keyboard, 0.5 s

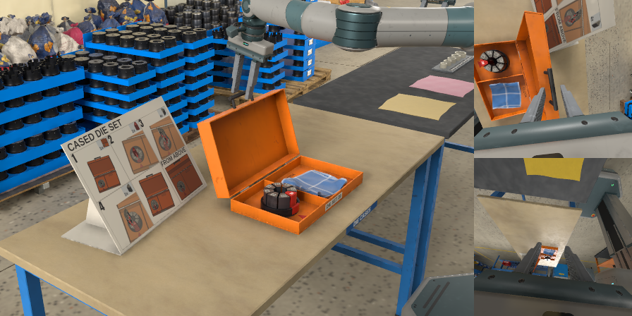R 701 430 2180, -40 75 -53, 79 0 -61, 60. L 15 509 1638, -16 98 12, -79 -20 58, 39. Base. Camera 1589, 0 40 92, 100 0 0

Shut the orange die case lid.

L> f3
